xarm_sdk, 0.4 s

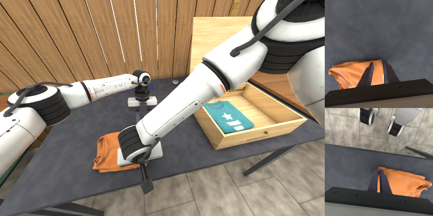R 341 74 823, 24 5 -97, -21 98 0, 8. L 512 97 828, -23 4 -97, 21 -97 -9, 38. Base. Head 0 42. Camera 154 0 1290, 74 0 -67, 0 -100 0
right.set_servo_cartesian([341.1, 73.8, 822.9, 179.9, 14.0, -168.0])
right.set_gripper_position(50)
left.set_servo_cartesian([511.8, 96.7, 828.5, -174.8, 12.7, 13.4])
left.set_gripper_position(252)
base.move(0.0, 0.0, 0.0)
head.move(0.0, 42.1)

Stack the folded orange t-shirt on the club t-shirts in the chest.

right.set_servo_cartesian([341.2, 73.9, 822.3, 179.8, 14.0, -168.0])
right.set_gripper_position(54)
left.set_servo_cartesian([512.1, 95.3, 819.5, -174.9, 12.7, 13.3])
head.move(0.1, 42.1)
